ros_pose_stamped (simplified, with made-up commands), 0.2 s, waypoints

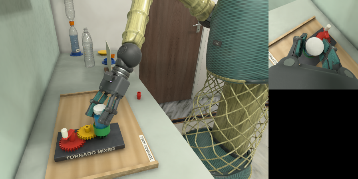R 904 248 131, 59 32 -74, 49 -87 1, 49. Camera 971 745 478, -32 -83 -45, -93 36 0
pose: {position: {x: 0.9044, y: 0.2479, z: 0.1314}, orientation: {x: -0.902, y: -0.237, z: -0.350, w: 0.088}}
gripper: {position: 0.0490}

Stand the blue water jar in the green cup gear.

pose: {position: {x: 0.9046, y: 0.2478, z: 0.1311}, orientation: {x: -0.902, y: -0.236, z: -0.350, w: 0.088}}
gripper: {position: 0.0678}
